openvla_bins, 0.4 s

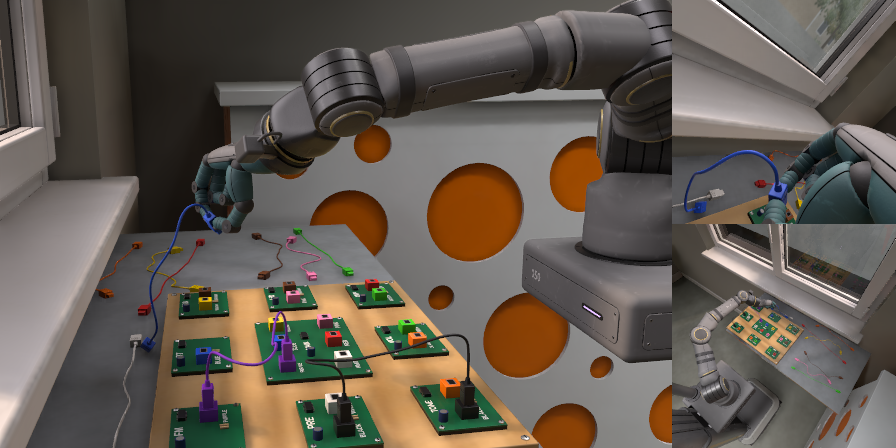R -130 2 788, -32 89 32, -63 -45 63, 3, tips 15 27 90, 15 49 92, 6 38 54. Base. Camera 1133, -1 -98 -22

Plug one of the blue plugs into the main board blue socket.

146 140 91 92 152 165 0 128 128 128 128 128 128 128 128 128 128 128 128
